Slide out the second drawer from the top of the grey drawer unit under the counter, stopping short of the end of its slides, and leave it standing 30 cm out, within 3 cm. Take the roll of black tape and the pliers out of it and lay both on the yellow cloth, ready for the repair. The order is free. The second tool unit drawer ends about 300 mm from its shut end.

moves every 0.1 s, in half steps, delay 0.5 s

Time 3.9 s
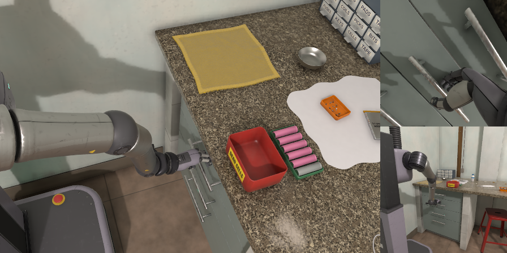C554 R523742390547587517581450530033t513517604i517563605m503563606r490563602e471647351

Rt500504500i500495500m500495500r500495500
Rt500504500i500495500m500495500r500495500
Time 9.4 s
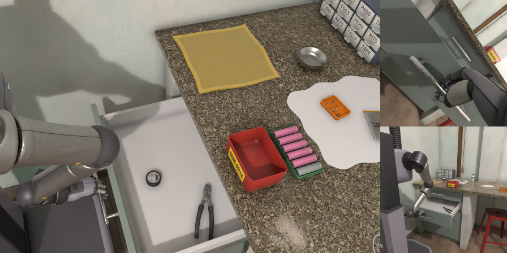C554 R448743363538591514586459531006t513530603i517550605m503549605r489552602e461659350

R486464493498498502500
R477434489494496508500t500491500i500509500m500508500r500509500
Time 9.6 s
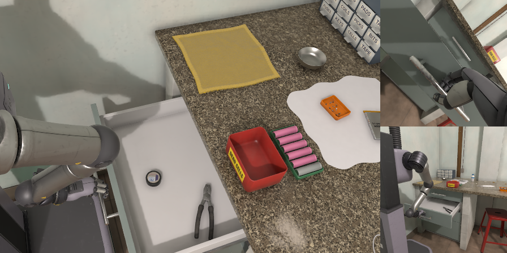C554 R448742362538591514586459531018t513525603i517556605m504555604r489556602e462659350

R473410482487492517500t500491500i500509500m500509500r500509500
R479394475480490527500t500494500i500506500m500506500r500506500
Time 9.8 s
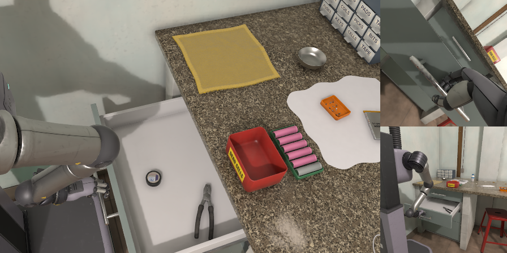C554 R448743362538591514586460531023t513522604i517557605m504558604r489557602e462659350

R494388466476490535500t500489500i500511500m500511500r500511500
R526398459474498533500t500494500i500506500m500505500r500505500
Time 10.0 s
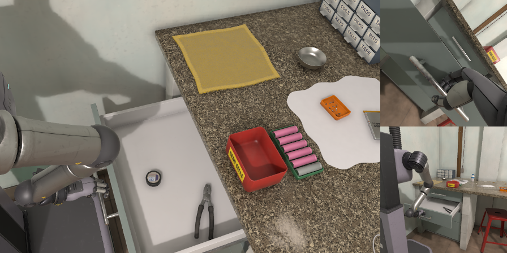C554 R447742362538591514586460531026t513520604i518558605m504559605r489559602e462659350

R569422454478508529500t500488500i500511500m500511500r500511500
R607452452485518521500t500496500i500504500m500504500r500504500
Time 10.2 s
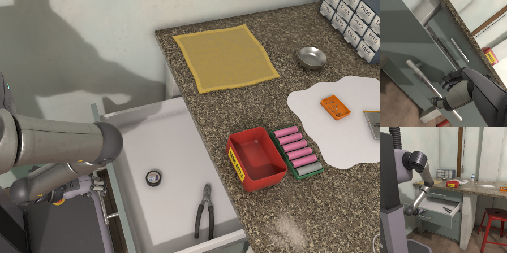C554 R445736361536593512587462533035t512516605i518563605m504563605r489564602e463657350

R629478453491524514500t500494500i500506500m500506500r500506500
R639494456496528508500
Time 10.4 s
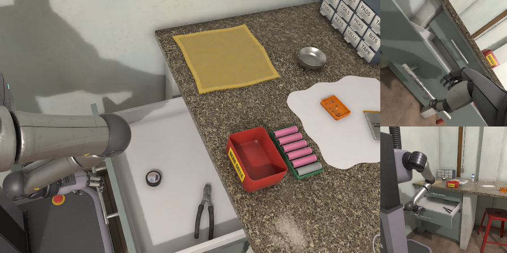C554 R444730360530595510588468536042t512512605i518567605m504567605r489567602e468651352

R643504458498530504500
R645508458498532502500
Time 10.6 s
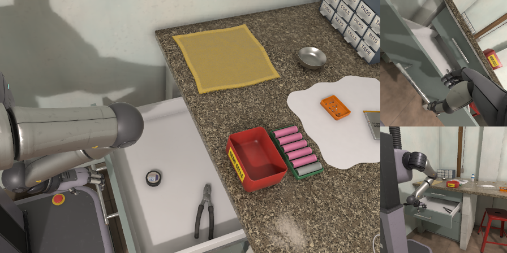C554 R444721356521598503590480540054t512507605i518573605m504572605r489573602e475642352

R646510460498532502500e520434431
R646512466500532502500
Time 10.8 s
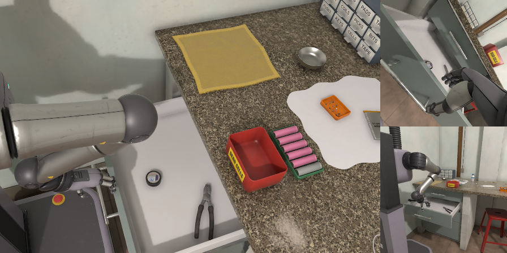C554 R454716351513599496593490536063t512502605i518578605m504577605r489578602e482631348

R648518476502530504500
R647526492504528504500
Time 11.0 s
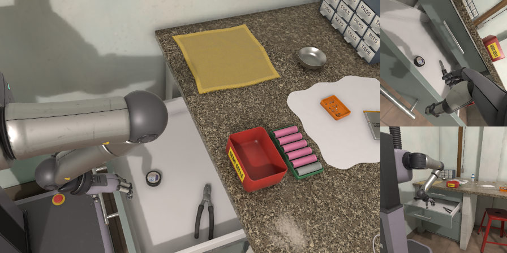C554 R465716347510599494596492528068t512499605i518580605m504579605r489580602e487621342

R646532510506526506500
R639538526510524507500
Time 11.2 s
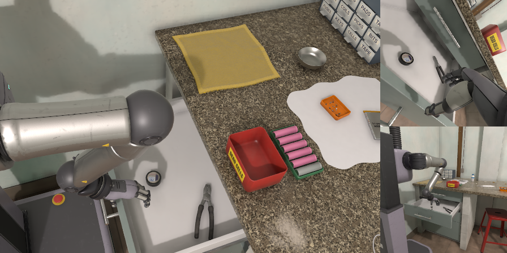C554 R477717344509599493598493520069t512499605i518580605m504580605r489580602e489615336

R632542540512520507500
R614540542512516505500
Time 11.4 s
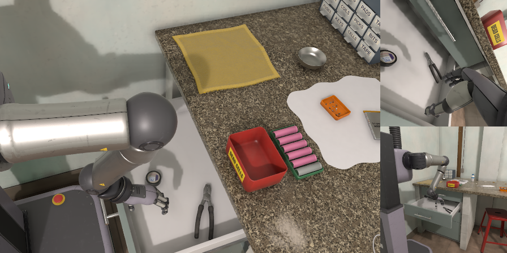C554 R489718341507599492599494511069t512499605i518580605m504580605r489580602e491610331

R590532537510512503500
R559520527506508502500
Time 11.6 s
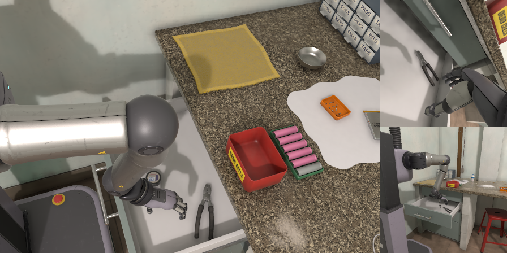C554 R501721340505600492600495503069t512499605i518580605m504580605r489580602e491608328

R531510516
R512502507502502500500
